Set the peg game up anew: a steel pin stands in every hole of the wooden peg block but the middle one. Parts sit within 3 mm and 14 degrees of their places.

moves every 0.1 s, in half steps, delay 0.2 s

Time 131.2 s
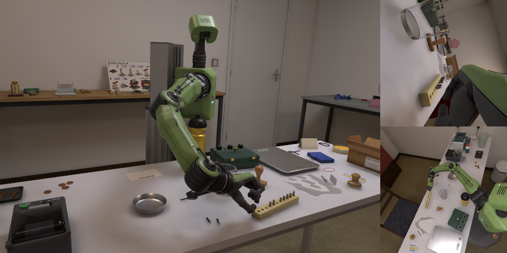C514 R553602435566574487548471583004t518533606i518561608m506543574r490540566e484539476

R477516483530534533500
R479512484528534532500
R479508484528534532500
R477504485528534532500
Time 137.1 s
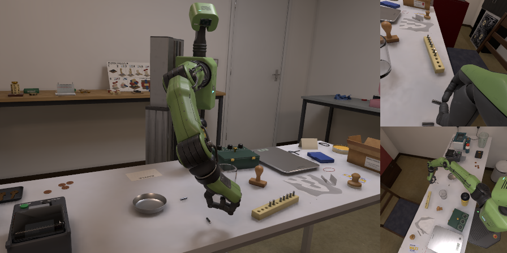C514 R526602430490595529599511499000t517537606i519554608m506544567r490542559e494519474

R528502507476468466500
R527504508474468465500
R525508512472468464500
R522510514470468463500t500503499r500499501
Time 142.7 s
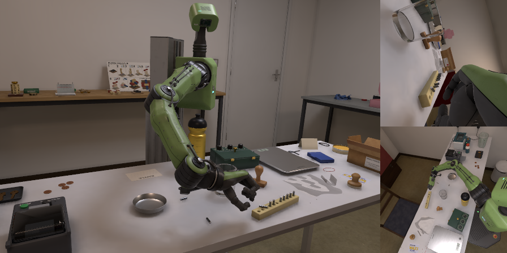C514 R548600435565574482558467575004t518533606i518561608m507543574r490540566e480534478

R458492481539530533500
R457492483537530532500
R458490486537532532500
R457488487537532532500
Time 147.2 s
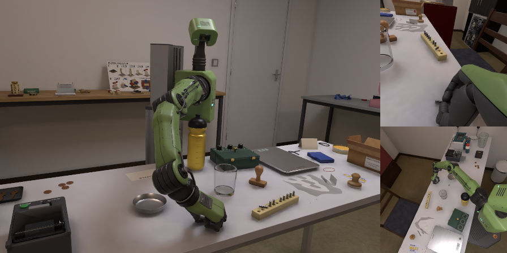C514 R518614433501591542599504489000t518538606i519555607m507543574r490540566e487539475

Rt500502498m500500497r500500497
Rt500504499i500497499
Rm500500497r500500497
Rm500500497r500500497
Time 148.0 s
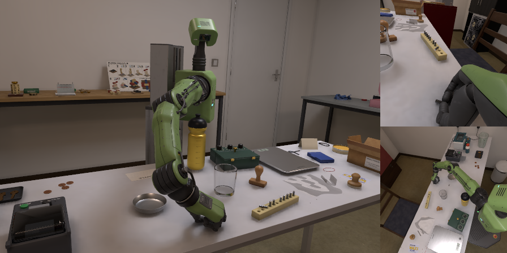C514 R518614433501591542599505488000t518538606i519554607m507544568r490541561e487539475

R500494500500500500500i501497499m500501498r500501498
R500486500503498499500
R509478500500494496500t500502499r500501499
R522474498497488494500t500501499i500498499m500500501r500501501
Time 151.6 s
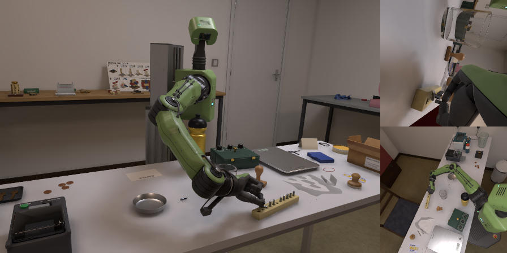C514 R561602444590542488513499599000t518537606i519554607m507544567r490542560e483543477

R500512500500504500500
R500510500
R502506501500502500500
hold
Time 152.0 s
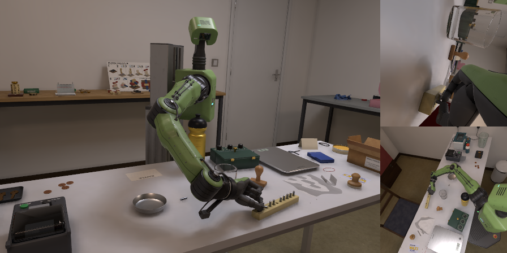C514 R561605444590542485517499599000t518537606i519554607m507544567r490542560e482545477

R500500500
hold
hold
hold
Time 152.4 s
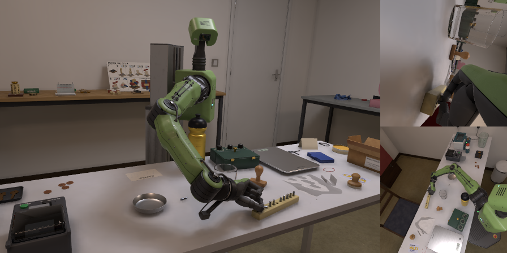C514 R561605444590542485517499599000t518537606i519554607m507544567r490542560e482546477

hold
hold
R500492500e500488500
R500478500e500474500
R501462503e500462500
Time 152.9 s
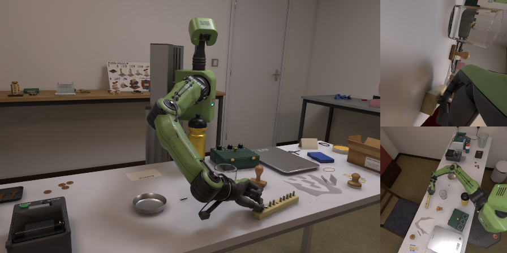C514 R561605444590542485517499599000t518537606i519554607m507544567r490542560e482546477

R501450503e503454499
R499444502e503450499
R499448502e503452499
R499450502e501454498
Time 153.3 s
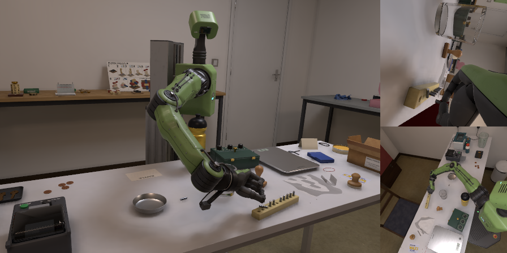C514 R562597444590542485517499599000t518537606i519554607m507544567r490542560e482539477

R499454502e500454500
R499452502e500454500
R498456503e500456500
R499468502e497460501
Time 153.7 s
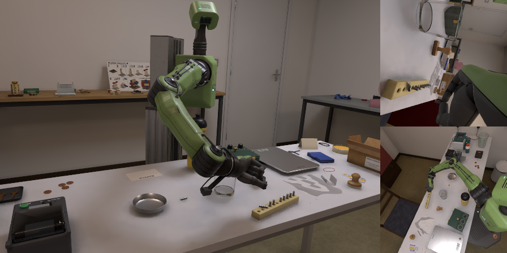C514 R562586444590542485517499599000t518537606i519554607m507544567r490542560e482528477

R501486503e497478501
hold
R500500500
hold
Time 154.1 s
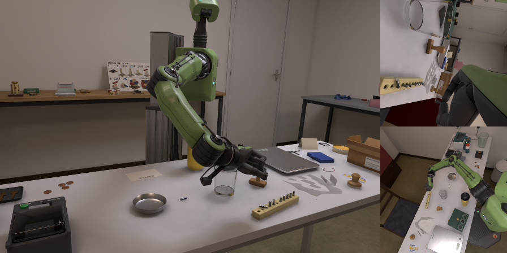C514 R561581444589542484517499598000t518537606i519554607m507544567r490542560e482521477

hold
R498500499503504502500
R494506494508508507500
R489512491513512510500
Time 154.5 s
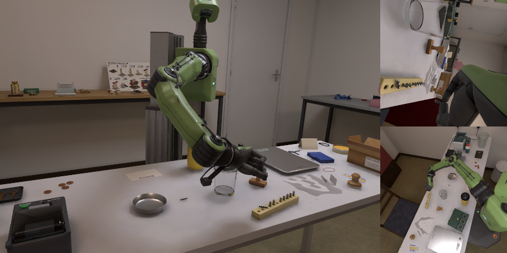C514 R561581444589542485517499598000t518537606i519554607m507544567r490542560e482521477

R483514490521516512500
R476520486530522517500
R470526483537528520500
R467530482540532522500
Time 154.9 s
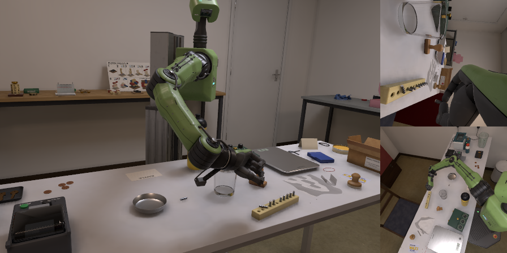C514 R558584442584551482528488595000t518537606i519554607m507544567r490542560e481522478

R466530483541534525500
R465528485541532525500
R465526485539532524500
R465526485539534524500
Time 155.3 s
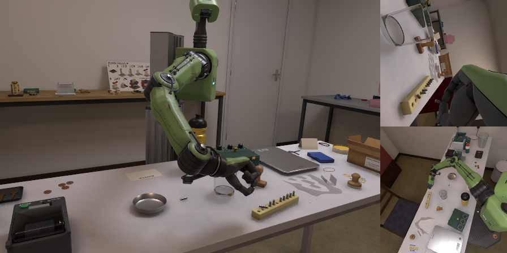C514 R550591438569570482552469579000t518537606i519554607m507544567r490542560e479525479

R464526487539536524500
R461524488540536522500
R461522488540534522500
R462522490539534524500
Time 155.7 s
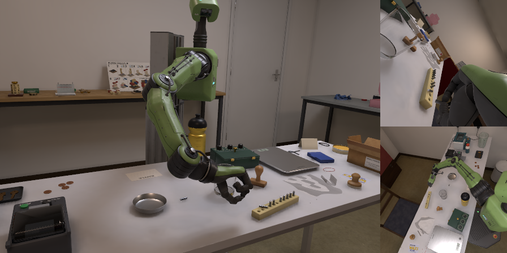C514 R542597435552585490576460552000t518537606i519554607m507544567r490542560e478526480

R462520490537536523500
R460518494537538523500
R459518495537538523500
R458518497537536523500
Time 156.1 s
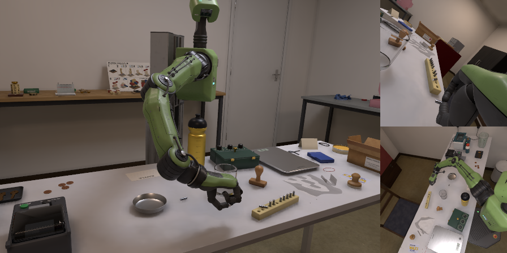C514 R533602434536593505592464518000t518537606i519554607m507544567r490542560e477526480

R460518498537536523500
R458518502537536523500
R457516503535536524500
R460514503531534522500
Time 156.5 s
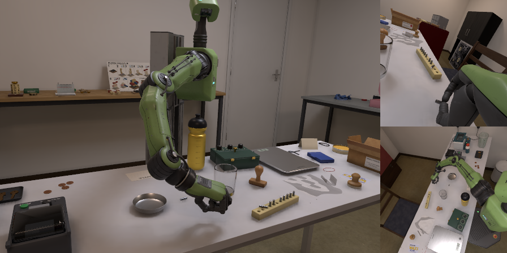C514 R523606434523594524597480483000t518537606i519554607m507544567r490542560e476525480

R468514500524530518500
R481520501510520510500
R495526502497512505500
R499524502
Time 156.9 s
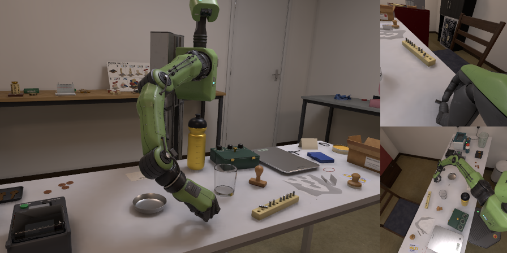C514 R515609435517591538591500459000t518537606i519554607m507544567r490542560e475523480

R502518501495504502500
hold
hold
hold
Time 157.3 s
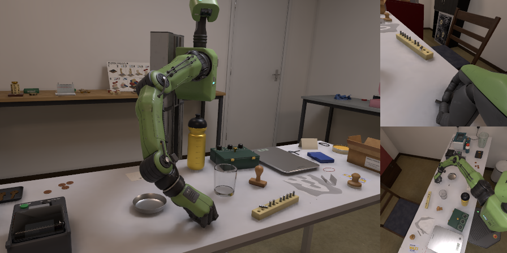C514 R515614435517592534589500454000t518537606i519554607m507544567r490542560e473525481

hold
hold
hold
hold
Rt500501500i500499500m500500501
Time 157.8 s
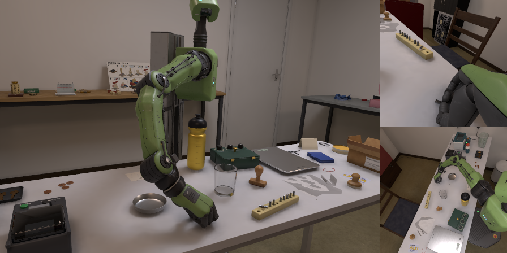C514 R515614435517592534589500454000t518537606i519554607m507544567r490542560e473525481

Rt500501500i500499500m500500501
Rt500498500i500502500m500500499
Rt500497500i500503500m500500499
Rt500495500i500504500
Rt500498500i499505500m500500503r500499502
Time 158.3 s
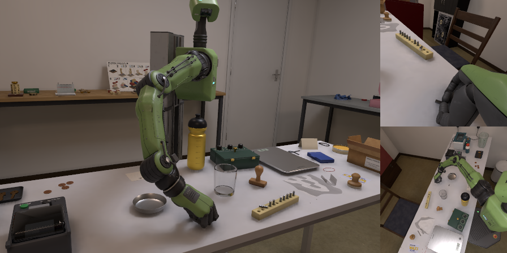C514 R515614435517592534589500454000t518537606i519554608m507544567r490542560e473525481

Rt500499500m500500505r500499504
Rm499500506r500499504
R500492500503498499500r500499503
R501478498505496498500r500500502
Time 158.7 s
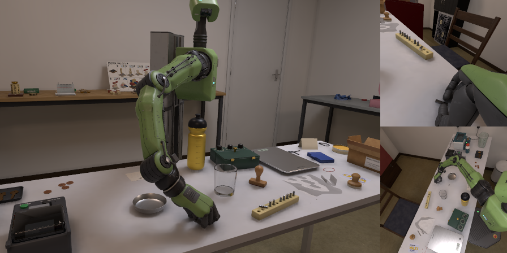C514 R515614435517592534589500454003t518534606i518560608m507543569r490541562e473525481

R517474491505500498500m500500502
R541482479501512498500r500500501
R564486467497524496500
R580486460495532497500
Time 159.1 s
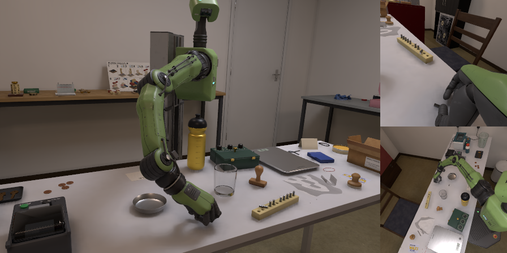C514 R516611434518591537589501455004t518533606i518561608m506543573r490540565e475523480

R586490461495538497500
R590494466493542496500
R592496474489546496500
R592494483486550497500
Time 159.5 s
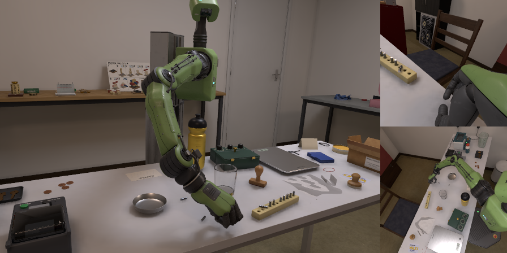C514 R530608427525592531580498440004t518533606i518561608m506543574r490540566e478521479

R586488498483552497500
R577478513481552496500
R560476531482552495500
R536474550485550494500
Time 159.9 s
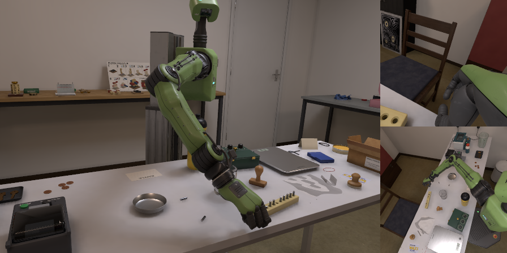C514 R552606422536593510550489414004t518534606i518561608m506543574r490540566e482519477

R508484568488548493500
R480496581491544495500e514484496
R465504575496534495500e511490497
R467504555499524497500e492506502
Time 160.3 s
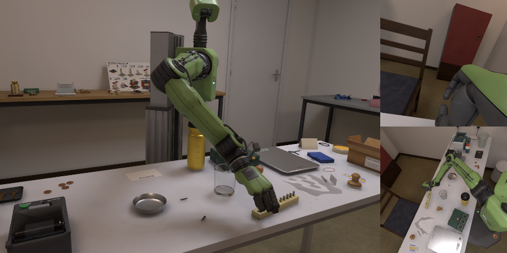C514 R561602431539591485515478404004t518534606i518561608m506543574r490540566e485515476

R475504532498514499500
R486504513
hold
R500502500500500500500
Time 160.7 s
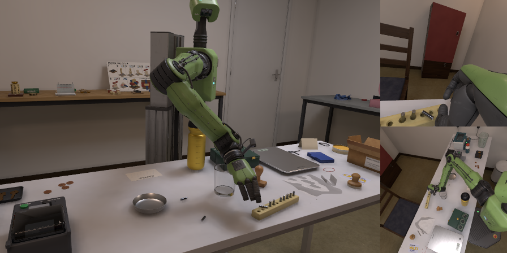C514 R555602443538589476496476403004t518534606i518561608m506543574r490540566e484515476

Re503498499
hold
hold
hold
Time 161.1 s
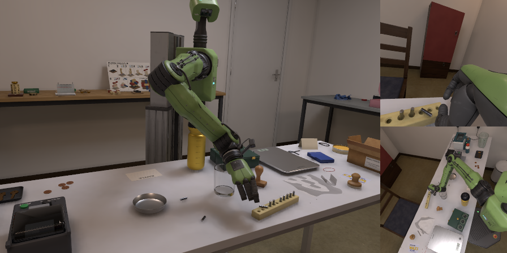C514 R554602444537590476495476403004t518534606i518561608m506543574r490540566e484516476

hold
hold
Re494506503
R500502500
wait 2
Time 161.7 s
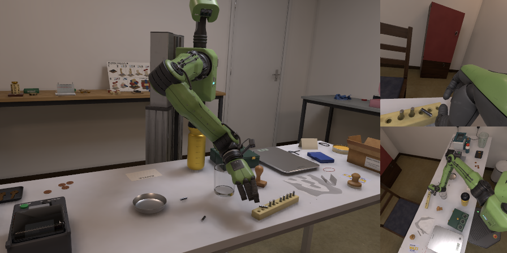C514 R554603444537590476495476403004t518534606i518561608m506543574r490540566e483516476

hold
R510502503504494497500e517482494
R519506506509490496500e526472490
R523512508515486494500e527474492
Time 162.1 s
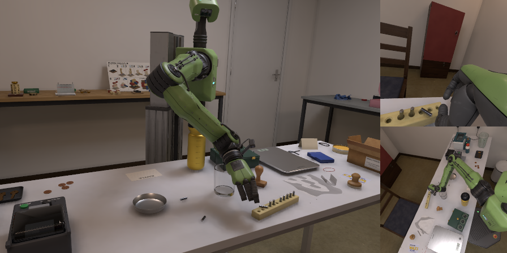C514 R554603443537590476495476403004t518534606i518561608m506543574r490540566e482518477

R523518508519484495500
R517520507518484496500
R509518505514488496500
R503514502510492499500
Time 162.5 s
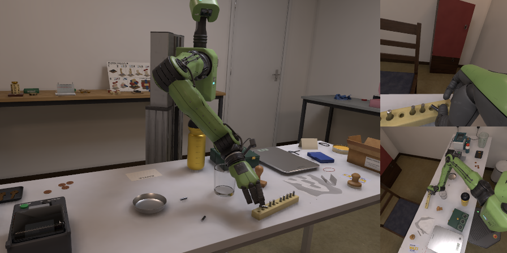C514 R559605445542590489504486401004t518534606i518561608m506543574r490540566e487513475

R503510499507494499500
R504508500505494498500
R502504501504496500500
hold
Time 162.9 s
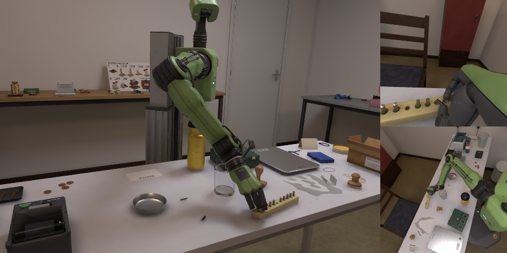C514 R560608446544590499511493401004t518534606i518561608m506543574r490540566e487513475

R500500500500500500500
hold
hold
Rt500504500i501496500
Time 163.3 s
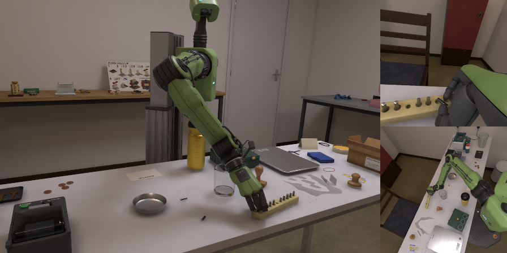C514 R560609446544590502513496401004t518534606i518561608m506543574r490540566e487513475

Ri501495500
hold
Rt500502500i500495500
Ri500495500
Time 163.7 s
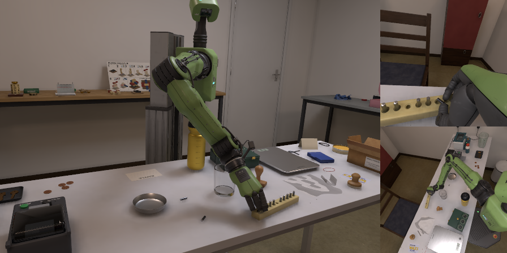C514 R560609446544590502513496401000t518536606i519558608m506543574r490540566e486513475

Rt500502500
Rt500499499i500499499
Rt500501498i500497498m500500498r500500498
Rm500500497r500500497
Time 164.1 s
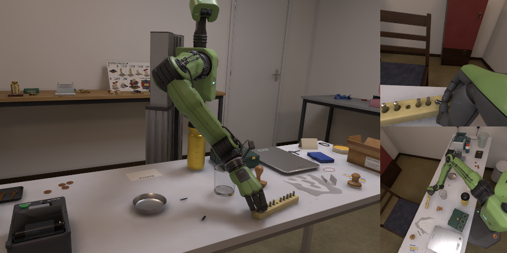C514 R560609446544590502513496401000t518537607i519554609m506543574r490540566e486513475

Rt501504498i501496498m500500497r500500497
Rt500503499i500498499m500500497r500500497
Rt500502499m500500497r500500497
Rm500500497r500501498
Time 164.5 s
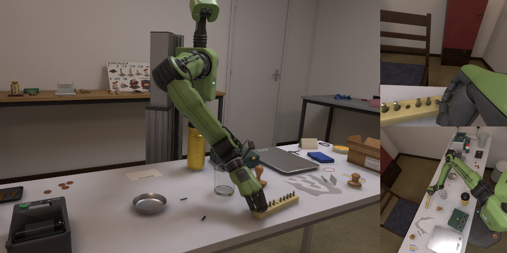C514 R560609446544590502513496401000t518537606i519553608m506543571r490540563e486513475

hold
R500496500497502501500
R502490501493506501500
R501480503486510501500
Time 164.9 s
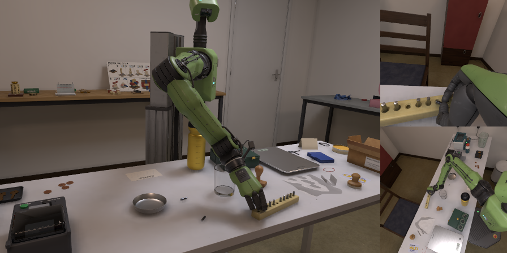C514 R560609446544590502513496401000t518537606i519553608m506543568r490541560e486513475

R504470500480510503500
R520462493476494510500
R540458486476476519500
R551458483476464523500
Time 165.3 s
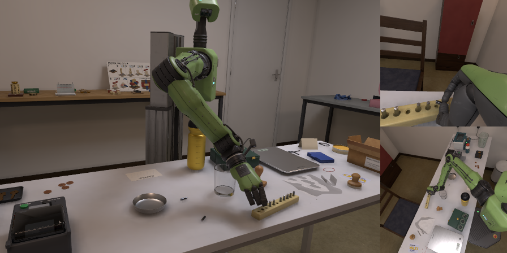C514 R560605446543590491507487401000t518537606i519553608m506543568r490541560e487513475

R551460483476458526500
R543464480476456526500
R536468481477456524500
R528472479477456521500
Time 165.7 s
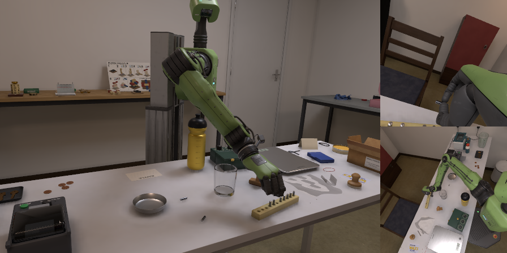C514 R570596442532593483533472410000t518537606i519553608m506543568r490541560e494506474

R520480477477454521500
R513488477476452519500
R508496482476452514500
R508504486475450509500t501503499
